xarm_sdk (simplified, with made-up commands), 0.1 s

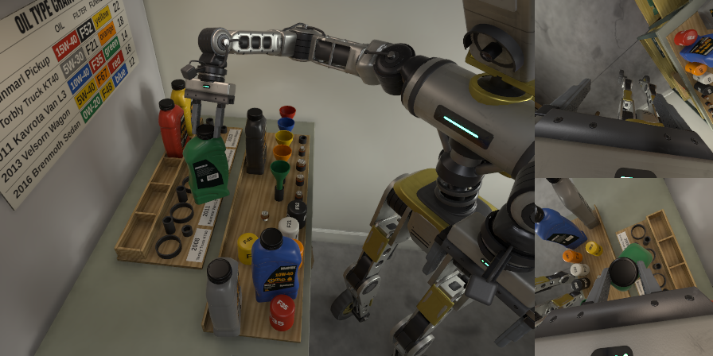R 468 -402 300, 36 35 -86, 69 -72 0, 46. L 333 216 354, 0 0 -100, 0 -100 0, 110. Base. Camera 690 278 812, -36 -62 -69, -86 50 0
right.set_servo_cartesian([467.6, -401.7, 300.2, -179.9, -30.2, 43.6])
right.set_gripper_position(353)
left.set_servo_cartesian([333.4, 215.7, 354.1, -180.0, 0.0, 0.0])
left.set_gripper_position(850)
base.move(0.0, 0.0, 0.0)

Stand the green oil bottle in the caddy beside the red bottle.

right.set_servo_cartesian([475.7, -416.5, 306.2, -179.9, -30.5, 34.7])
right.set_gripper_position(274)
left.set_servo_cartesian([333.0, 216.2, 354.1, -180.0, 0.0, 0.0])
